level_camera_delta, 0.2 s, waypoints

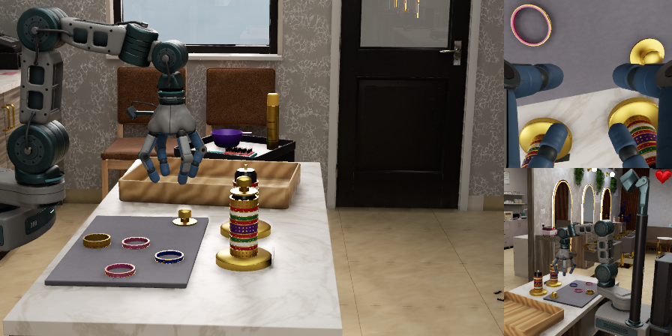R -174 444 1838, 1 100 0, 87 -1 50, 69, tips 0 -44 157, 44 0 157, 0 44 157, -44 0 157. Base. Camera 1494, 0 23 97, 100 0 0

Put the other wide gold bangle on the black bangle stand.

R453525482500500501501t500500500i500500500m500501500r499500500 B500500500
